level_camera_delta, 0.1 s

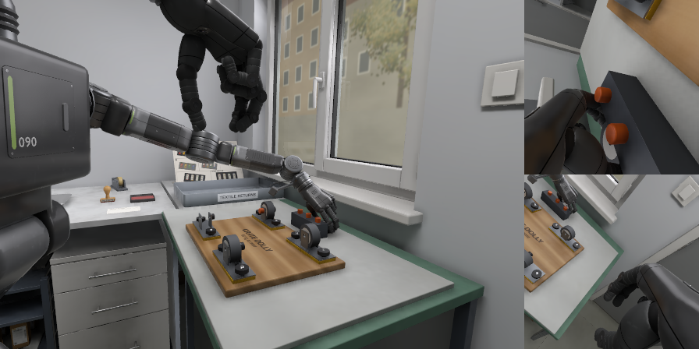R -52 -12 345, 0 100 0, 81 0 58, 37, tips 15 21 124, 24 72 125, 6 73 125, -10 40 66, -22 39 59. L 216 304 882, 42 88 21, -43 0 90, 53, tips 15 -11 124, 23 -79 125, 6 -79 125, -10 -40 62, -21 -40 56. Base. Camera 335, 0 15 99, 100 -2 0

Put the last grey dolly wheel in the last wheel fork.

R500500500500500500499t500500500i500500500m500499500r500500500l500500500 L500497500500500500485t501478497i499511498m500513497r500500497l500500499 B500500500
